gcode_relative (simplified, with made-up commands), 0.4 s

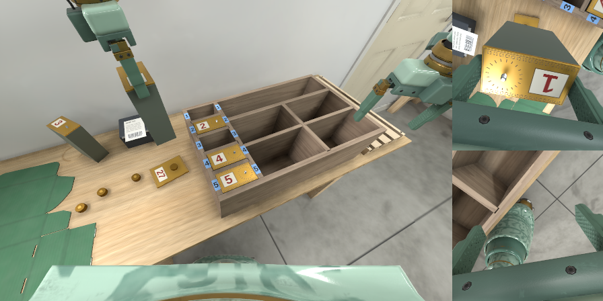R 427 -372 284, 0 1 -100, -21 -98 -1, 110. L 465 186 362, -1 -1 -100, -86 -52 1, 98. Base. Head 0 54. Camera 151 0 546, 58 0 -81, 0 -100 0

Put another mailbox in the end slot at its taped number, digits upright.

T2 G91 G1 X37.7 Y-31.7 Z1.7 A0.2 B-0.5 C-24.2 S87.5
